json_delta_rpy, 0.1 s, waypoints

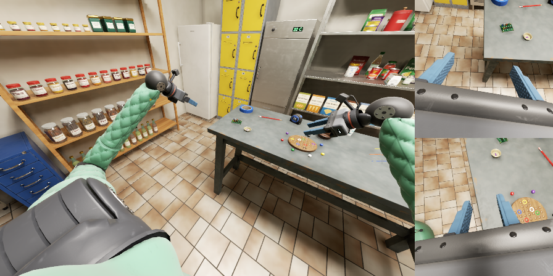R 788 5 1003, 20 73 -66, 97 -6 23, 45. L 647 570 1042, 79 -5 -61, -13 -99 -9, 100. Camera 130 56 1322, 64 48 -59, 60 -80 0

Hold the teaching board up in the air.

{"right": {"position": {"x": 32.2, "y": 74.0, "z": -20.0}, "rotation": {"roll": -0.3, "pitch": 1.2, "yaw": 1.0}}, "left": {"position": {"x": 73.8, "y": -32.2, "z": -30.0}, "rotation": {"roll": -0.6, "pitch": 3.4, "yaw": 2.5}}}
